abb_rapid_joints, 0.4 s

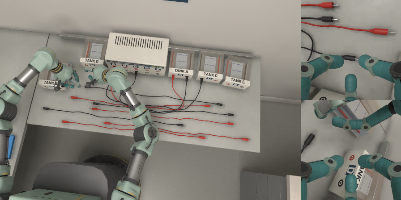R joints 69 15 -53 68 104 -76 46, 670 37 140, 26 72 -64, 90 5 43, 25, tips 0 -20 146, 18 10 147, -18 10 146. L joints 87 20 -85 53 141 -109 11, 611 113 103, -16 -30 -94, -55 82 -17, 25, tips 0 21 147, 17 -10 147, -18 -10 147. Torso joints 310. Base. Camera 283 -320 1242, 25 3 -97, 13 -99 0
T_ROB_R: MoveAbsJ [68.8,15.1,-52.8,67.8,103.8,-76.1,46.1], vmax, fine, tool0;
T_ROB_R: g_MoveTo 25.0;
T_ROB_R: Set_thumb [0.0,-20.4,146.4];
T_ROB_R: Set_index [17.8,10.1,146.6];
T_ROB_R: Set_middle [-17.9,10.4,146.4];
T_ROB_L: MoveAbsJ [87.5,19.7,-84.7,53.0,140.6,-109.5,11.4], vmax, fine, tool0;
T_ROB_L: g_MoveTo 25.4;
T_ROB_L: Set_thumb [0.0,21.0,147.0];
T_ROB_L: Set_index [17.3,-10.3,146.5];
T_ROB_L: Set_middle [-18.0,-10.5,147.0];
Set_torso [309.6];
Set_base [0.0,0.0,0.0];

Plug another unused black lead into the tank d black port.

T_ROB_R: MoveAbsJ [66.1,9.8,-53.5,53.7,115.8,-88.9,26.0], vmax, fine, tool0;
T_ROB_R: g_MoveTo 25.3;
T_ROB_R: Set_thumb [0.0,-20.2,146.3];
T_ROB_R: Set_index [17.9,10.2,146.5];
T_ROB_R: Set_middle [-18.5,10.4,146.4];
T_ROB_L: MoveAbsJ [83.0,19.6,-84.0,52.1,135.8,-105.5,7.5], vmax, fine, tool0;
T_ROB_L: g_MoveTo 25.7;
T_ROB_L: Set_thumb [0.0,21.7,146.7];
T_ROB_L: Set_index [17.3,-9.9,146.3];
T_ROB_L: Set_middle [-18.0,-10.8,147.0];
Set_base [0.2,-0.1,0.0];
